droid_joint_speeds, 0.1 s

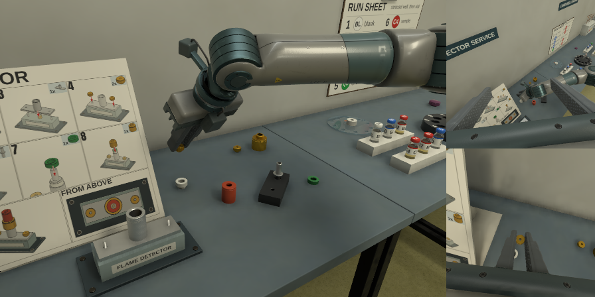R joints 79 32 -86 97 -135 72 67, 787 -140 96, 63 4 -77, 7 -100 0, 18. L joints 107 30 -45 112 -94 91 46, 555 39 590, 60 -58 -55, -67 -74 5, 128. Torso joints 708. Camera 238 143 402, 72 -52 -46, -57 -82 3

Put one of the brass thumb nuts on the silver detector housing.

[0.09, -0.21, -0.07, 0.58, -0.06, 0.54, 0.59, 1.00, 0.00, 0.00, 0.00, 0.00, 0.00, 0.00, 0.00, 0.00, -0.002]
